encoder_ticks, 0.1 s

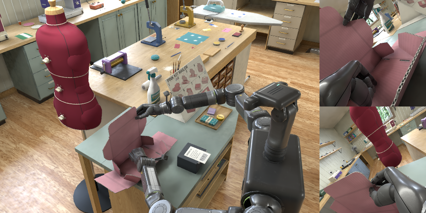R joints 81 66 -89 89 71 -5 94, 635 -295 1047, 46 84 -30, 88 -48 0, 0, tips 17 48 118, 20 60 123, 4 62 123, -12 64 122, -28 76 109. L joints 68 -1 -83 58 46 -26 23, 589 -190 854, 24 -28 -93, -61 70 -37, 0, tips 21 -44 80, 17 -51 125, 6 -43 74, -10 -40 67, -22 -38 60. Torso joints 295. Base. Camera 135 729 1920, 28 -77 -58, -95 -33 -2
2969,2793,1034,3063,2856,1994,3116,0,17,48,118,20,60,123,4,62,123,-12,64,122,-28,76,109,2816,2035,1107,2706,2567,1752,2309,0,21,-44,80,17,-51,125,6,-43,74,-10,-40,67,-22,-38,60,295,0,0,2048

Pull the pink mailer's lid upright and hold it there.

2980,2790,1018,3057,2860,1999,3117,0,19,66,109,20,43,117,5,56,121,-12,60,122,-27,74,109,2813,2028,1101,2690,2574,1756,2302,0,21,-45,80,15,-53,126,6,-43,74,-10,-40,66,-22,-38,60,295,0,0,2048
